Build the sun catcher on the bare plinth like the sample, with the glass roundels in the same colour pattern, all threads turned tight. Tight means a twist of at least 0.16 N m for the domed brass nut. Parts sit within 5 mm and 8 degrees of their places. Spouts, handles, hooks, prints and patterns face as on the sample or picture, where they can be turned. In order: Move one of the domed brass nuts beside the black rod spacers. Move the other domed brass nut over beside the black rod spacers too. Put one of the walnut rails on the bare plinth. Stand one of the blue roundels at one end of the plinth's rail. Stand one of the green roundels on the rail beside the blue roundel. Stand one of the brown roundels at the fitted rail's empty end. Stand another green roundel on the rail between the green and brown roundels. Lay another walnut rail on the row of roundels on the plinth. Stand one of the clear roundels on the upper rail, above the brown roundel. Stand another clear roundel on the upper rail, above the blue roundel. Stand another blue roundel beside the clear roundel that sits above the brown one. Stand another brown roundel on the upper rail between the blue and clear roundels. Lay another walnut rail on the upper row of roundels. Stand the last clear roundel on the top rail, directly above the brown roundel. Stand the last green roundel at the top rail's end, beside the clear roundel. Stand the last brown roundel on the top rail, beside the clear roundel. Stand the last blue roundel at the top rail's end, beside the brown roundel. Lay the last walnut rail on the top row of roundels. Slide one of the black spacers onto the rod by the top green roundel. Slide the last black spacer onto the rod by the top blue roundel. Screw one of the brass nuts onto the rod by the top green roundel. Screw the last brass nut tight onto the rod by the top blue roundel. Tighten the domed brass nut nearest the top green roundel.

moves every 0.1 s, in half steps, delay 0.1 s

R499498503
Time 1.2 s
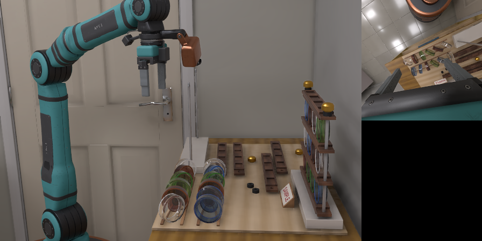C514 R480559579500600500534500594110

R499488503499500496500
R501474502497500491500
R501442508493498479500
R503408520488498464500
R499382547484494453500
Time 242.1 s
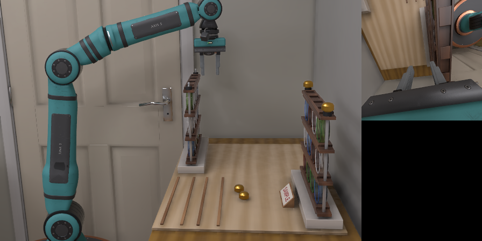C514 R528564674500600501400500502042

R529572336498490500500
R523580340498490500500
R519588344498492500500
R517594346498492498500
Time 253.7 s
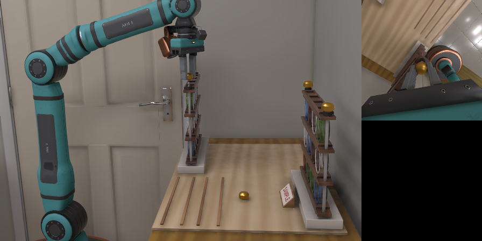C514 R505559636500600500429500430028

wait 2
R499502501
R499506501
R499510501
R499510499
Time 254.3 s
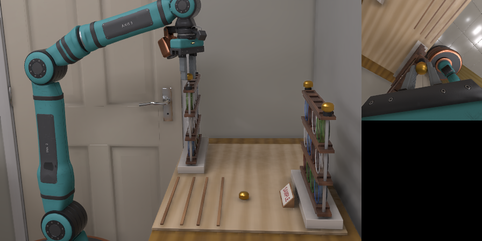C514 R505559636500600500429500430028

R499510499
R497510500
R499512501
R499512501
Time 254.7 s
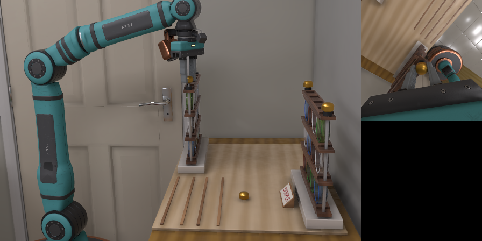C514 R505561636500600500429500430028

hold
R497502500
R497498500
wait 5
R497498500500546500500
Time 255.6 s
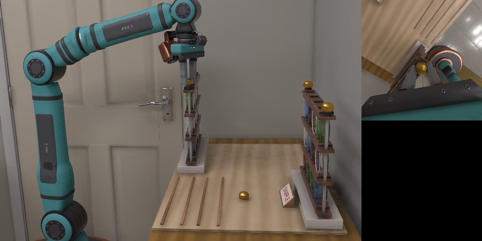C514 R505563636500600500429500430028

R497498500500592500500
R497498500500630500500
R498498499500642500500
R498498499500644500500
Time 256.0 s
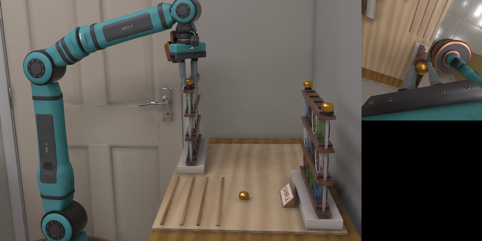C514 R506563636500600500404500472028

R498498500500646500500
R498498500500646500500
R498498498500646500500
R497498499500646500500
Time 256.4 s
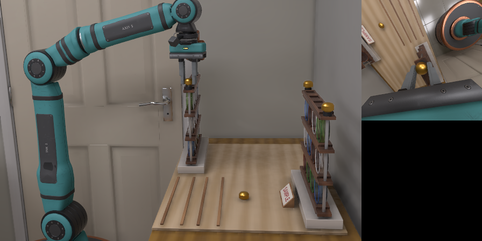C514 R506563636500600500414500551028

R497498500500646500500
R499498499500646500500
R498498499500646500500
R498498499500646500500
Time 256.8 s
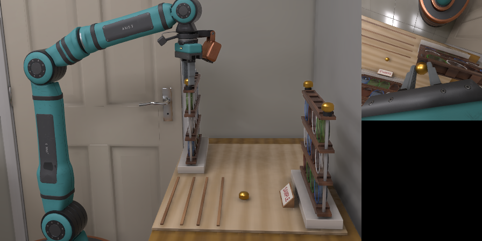C514 R506563636500600500479500598028

R498498500500646500500
R498498498500646500500
R497498499500646500500
R497498499500646500500
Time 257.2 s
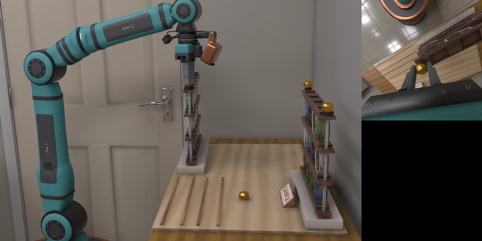C514 R506563636500600500557500582028

R497498500500646500500
R497498500500646500500
R496498498500646500500
R496498499500646500500
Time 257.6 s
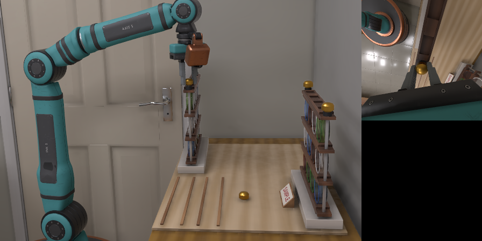C514 R506563636500600501599500513028

R496498500500646500500
R498498498500646500500
R497498499500646500500
R497498499500646500500
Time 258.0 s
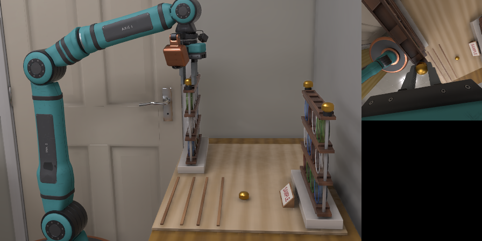C514 R505563636500600500577500436028

R497498500499638501500
R497498501499600502500
hold
R498498500500520500500
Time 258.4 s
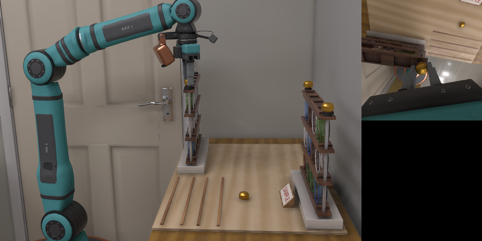C514 R505563636500600500517500402028

hold
hold
hold
R498498500500456500510
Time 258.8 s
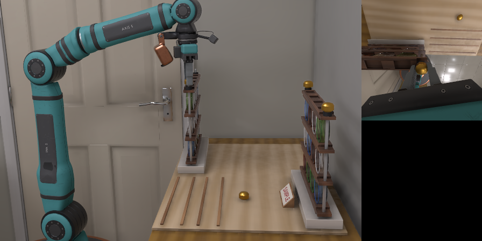C514 R505563636500600500513500401028

R498498500500414500500
R498498500500378500500
R497498501500366500500
R497498501500362500500
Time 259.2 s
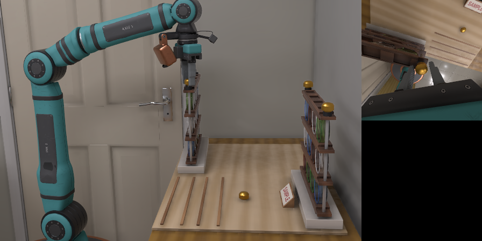C514 R506563635500600500555500417038

R497498500500362500500
R497498500500362500500
R498498501500362500500
R496498501499360498500
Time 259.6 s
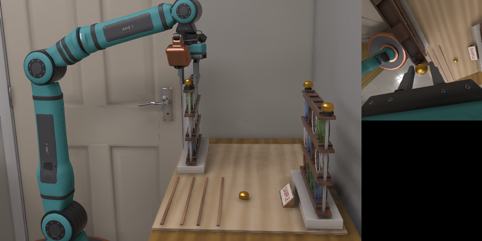C514 R506563635499600500598501480038

R498498502500360498500
R496498502500362498500
R498498499500362500500
R498498499500362500500
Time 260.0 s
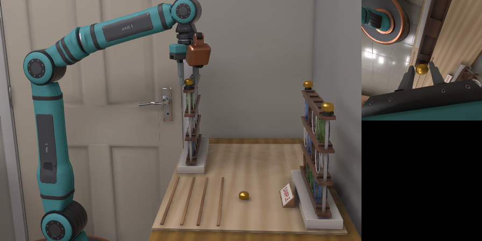C514 R505563636500600500583500555038

R498498499500362500500
R497498500500362500500
R496498502500362500500
R498498501500362500500
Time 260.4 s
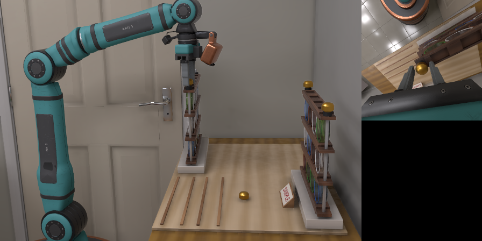C514 R505563635500600500520500598038

R498496500500362500500
R498498500500362500500
R498498501502362501500
R497498501502362501500
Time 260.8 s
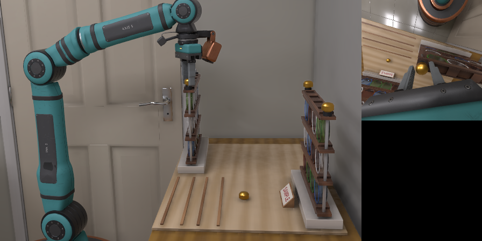C514 R505563635500600499446501584038

R497498500500362500500
R497498500500360500500
R498498501500360500500
R498498501500362500500
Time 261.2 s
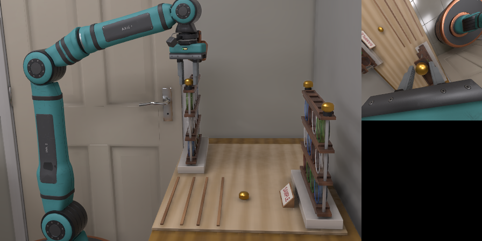C514 R505563636500600500402500521038

R500498500500362500500
R498498500500362500500
R498498501500368500500
R497498501500406500500
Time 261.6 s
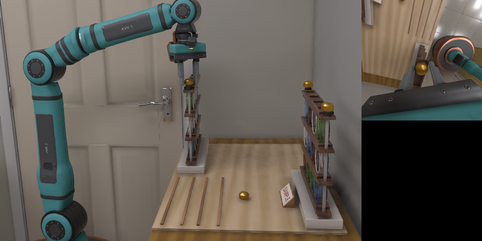C514 R505563635500600500416500446038

R497498500500448500500
hold
hold
hold
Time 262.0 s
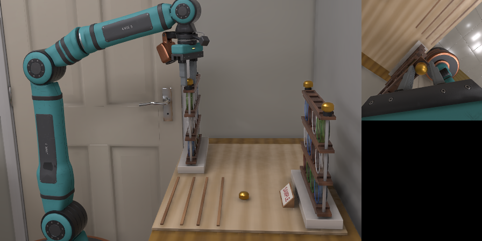C514 R505563635500600500437500422038

hold
R498498501500544500477
R498498501500586500500
R498498501500622500500
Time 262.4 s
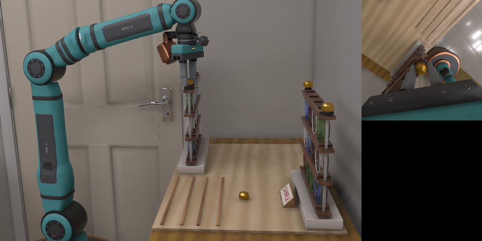C514 R506563636500600500424500434028

R497498500500634500500
R497498501500638500500
R497498501500638500500
R498498502500640500500
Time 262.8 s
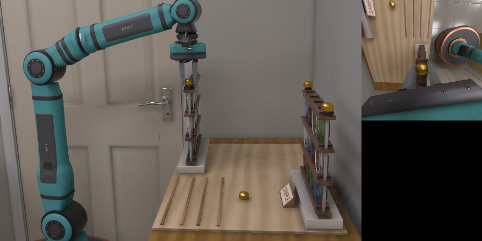C514 R506563636500600500400500505028

R498498500500638500500
R498498500500638500500
R498498501500638500500
R498498501500640500500
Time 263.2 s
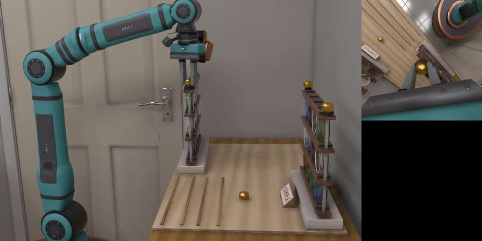C514 R505563636500600500433500574028

R499498501500640500500
R497498501500638500500
R497498501500638500500
R498498500500638500500
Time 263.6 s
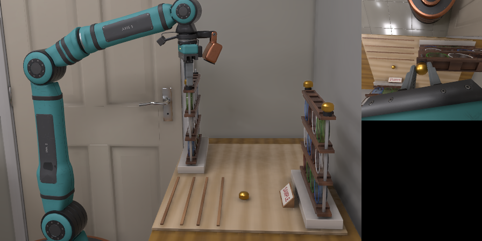C514 R505563636500600500505500600028

R498498500500638500500
R498498500500638500500
R498498501500638500500
R498498501500640500500
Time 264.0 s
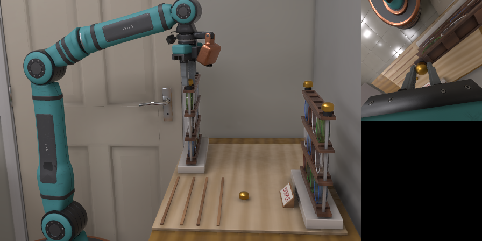C514 R505563636500600500574500568028

R497498500500640500500
R498498499500640500500
R498498499500638500500
R498498500500638500500
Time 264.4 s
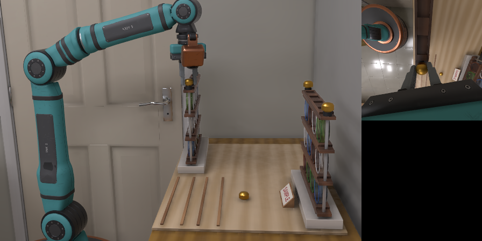C514 R506563636500600500600500496028

R498498500500638500500
R498498500500638500500
R497498499500638500500
R497498500500638500500
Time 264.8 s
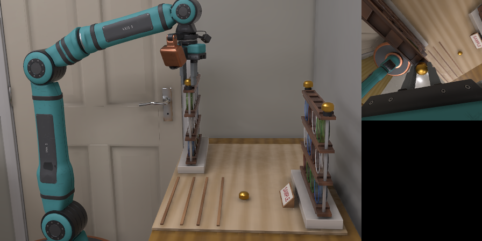C514 R506563636500600500568500427028

R497498500500632500500
R497498501500596500500
hold
hold
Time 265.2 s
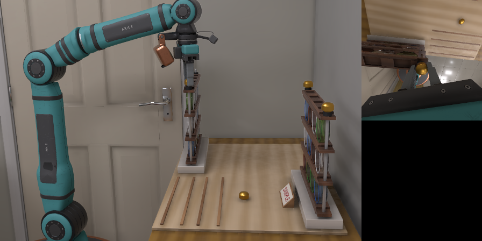C514 R506563636500600500515500401028

hold
hold
hold
R498498500500458500510
R498498500500414500509
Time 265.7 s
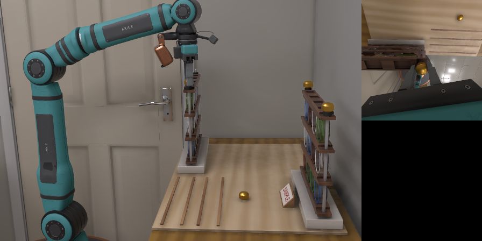C514 R506563636500600500514500401031

R498498500500378500500
R497498501500366500500
R497498501500362500500
R497496500498362499500
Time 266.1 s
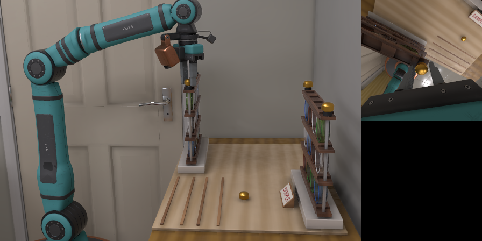C514 R506563636500600501570501429037

R497496500499362498500
R498496501499362498500
R496498501500362500500
R498498500500360500500
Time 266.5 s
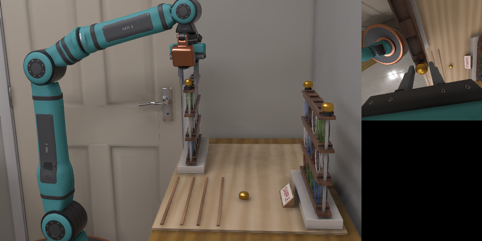C514 R506563636500600500600500499037

R498498500500360500500
R498498501500362500500
R497498501500362500500
R497498500500362500500
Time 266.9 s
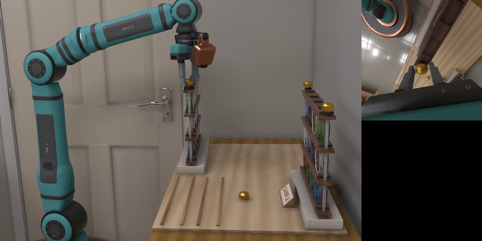C514 R506563636499600500571501570037

R497498500502362499500
R498498501502362499500
R498498501500362500500
R498496500500362498500
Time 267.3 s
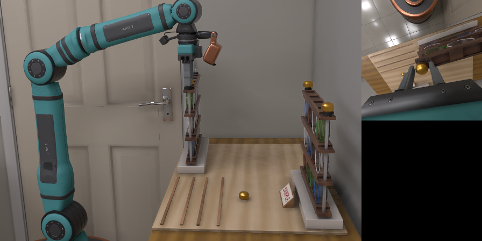C514 R506563636500600500501500600037

R498496500500362500500
R498496501500362500500
R497498501500362500500
R497498500500362500500
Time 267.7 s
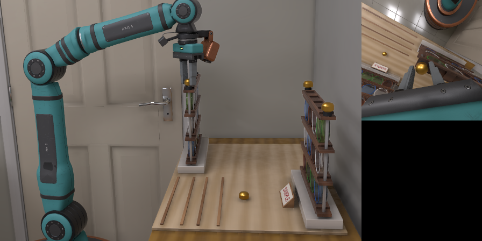C514 R506563636500600499430500572037

R497498500500362500500
R498498501500360500500
R498498501500360500500
R498498500500362500500
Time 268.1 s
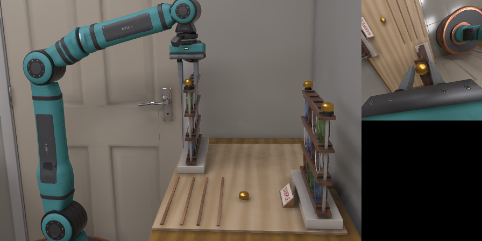C514 R506563636500600500400500501037

R498498500500362500500
R498498499500370500500
R499498502500404500500
hold
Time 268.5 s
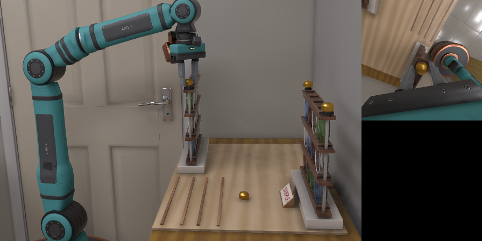C514 R506563636501600500427501432037

hold
hold
R497498500
hold
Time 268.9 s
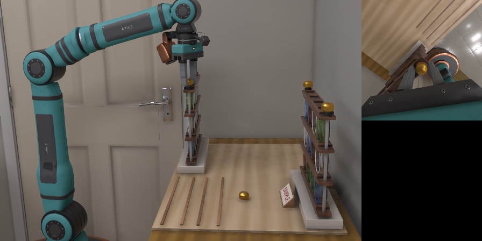C514 R506563636501600500438501422037

R497498500500524500478
R497498500500564500500
R497498500500604500500
R497498500500628500500
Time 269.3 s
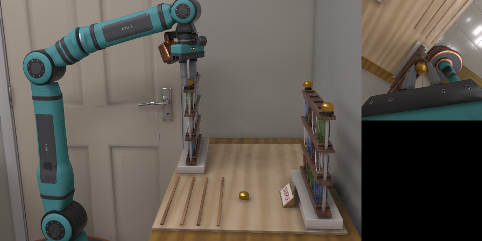C514 R506563636501600500419500442028

R497498500500636500500
R497498501500638500500
R498498500500638500500
R498498500500638500500
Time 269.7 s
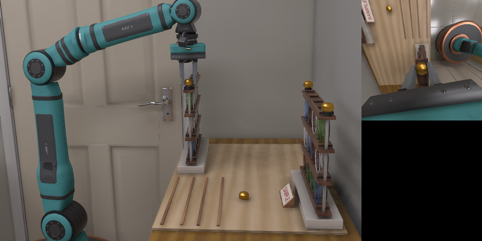C514 R506563636500600500401500515028

R498498500500638500500
R498498501500638500500
R497498499500640500500
R497498500500640500500
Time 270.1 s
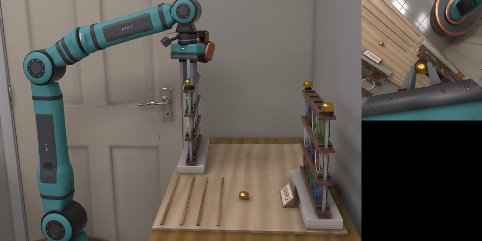C514 R505563636500600500440500580028

R497498500500640500500
R498498499500638500500
R498498500500638498500
R498498500500638498500
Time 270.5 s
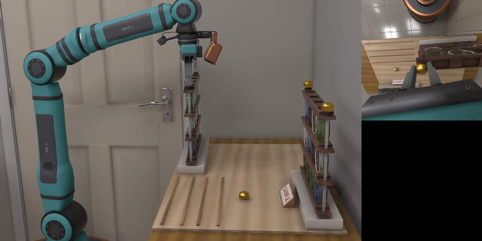C514 R505563636499600500515500599028

R498498500500638498500
R498498501500638500500
R497498499500638500500
R497498500500638500500
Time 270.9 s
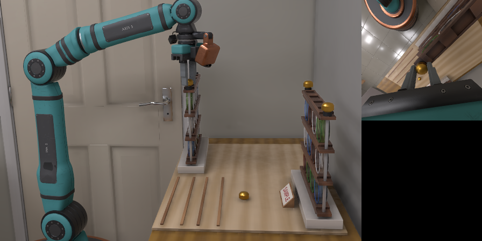C514 R506563636500600500580500560028

R498498499500638500500
R498498499500638500500
R498498499500640500500
R498498500500640500500
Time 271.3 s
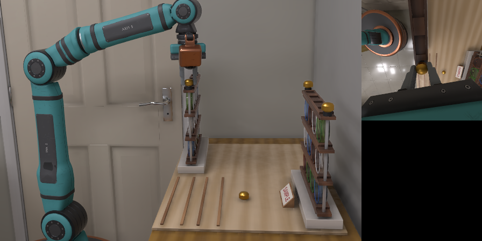C514 R506563636500600500599500486028

R498498500500640500500
R497498499500638500500
R497498499500638500500
R497498500500638500500
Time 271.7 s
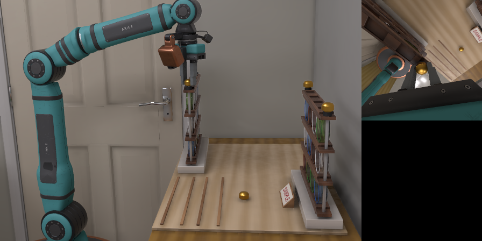C514 R506563636500600500560500420028

R497498500500616500500
R498498499500574500500
hold
hold
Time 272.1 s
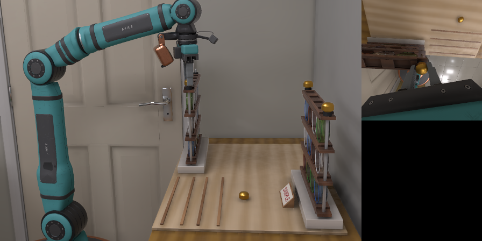C514 R506563636500600500514500401028

hold
hold
R498498500500456500510
R498498500500412500509
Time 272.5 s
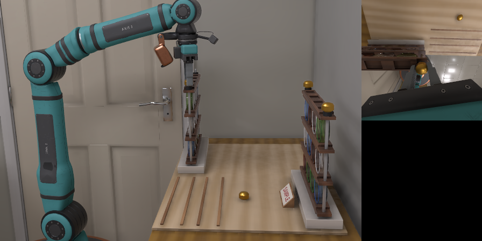C514 R506563636500600500517500401028

R498498500500378500500
R498498499500366500500
R498498499500362500500
R497498500500362500500
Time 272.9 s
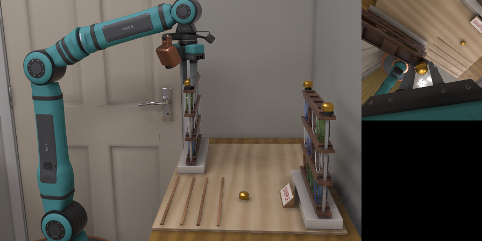C514 R506563635500600501577500436037

R496498501500362500500
R496498502499362498500
R496498501499360498500
R498498500500360498500
